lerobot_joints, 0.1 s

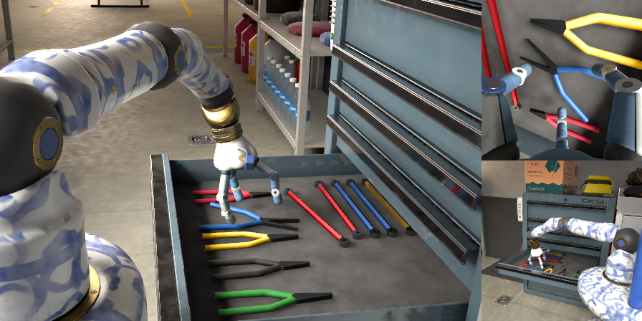R joints 1 82 1 36 -21 61 -87, 710 -76 43, 4 -29 -96, -11 95 -29, 104, tips 0 -61 147, 52 30 147, -52 30 147. Torso joints 277. Camera -369 -342 574, 90 24 -36, 27 -96 2
{"j1.pos": 0.6, "j2.pos": 82.0, "j3.pos": 1.1, "j4.pos": 36.4, "j5.pos": -20.7, "j6.pos": 60.9, "j7.pos": -87.3, "grip.pos": 73, "thumb_x.pos": 0.0, "thumb_y.pos": -60.6, "thumb_z.pos": 147.0, "index_x.pos": 51.9, "index_y.pos": 30.1, "index_z.pos": 147.2, "middle_x.pos": -51.9, "middle_y.pos": 30.1, "middle_z.pos": 147.1, "t1.pos": 277.0}

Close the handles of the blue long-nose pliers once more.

{"j1.pos": 0.2, "j2.pos": 82.5, "j3.pos": 0.6, "j4.pos": 35.6, "j5.pos": -21.1, "j6.pos": 61.5, "j7.pos": -87.0, "grip.pos": 77, "thumb_x.pos": 0.0, "thumb_y.pos": -63.1, "thumb_z.pos": 147.0, "index_x.pos": 53.3, "index_y.pos": 31.2, "index_z.pos": 147.0, "middle_x.pos": -54.8, "middle_y.pos": 31.2, "middle_z.pos": 147.0, "t1.pos": 276.9}
